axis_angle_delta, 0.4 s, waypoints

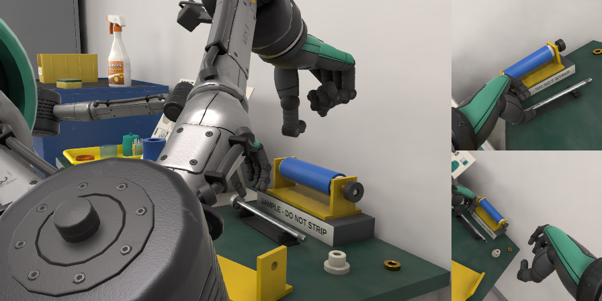R 499 -290 249, 30 4 -95, 94 13 30, 23, tips 16 21 107, 16 73 108, 6 43 74, -10 40 66, -22 39 59. L 644 -10 77, 11 -19 -98, -98 17 -14, 30, tips 15 -24 125, 21 -69 125, 4 -69 125, -12 -70 122, -28 -72 109. Base. Camera 39 -686 342, 61 77 -20, 78 -62 0

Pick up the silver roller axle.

right position: 0.0 0.0 0.0; gripper: 2.3; thumb: 0.0 0.0 0.0; index: 0.0 0.0 0.1; middle: 0.0 0.0 0.0; ring: 0.0 0.0 0.0; little: 0.0 0.0 0.0
left position: 0.7 -1.5 -5.2; rotation: 0.61 -0.34 -0.72 0.7; gripper: 2.8; thumb: 0.0 -0.2 0.0; index: 0.0 0.2 0.0; middle: 0.0 0.1 0.0; ring: 0.0 0.1 0.0; little: 0.0 0.2 0.0
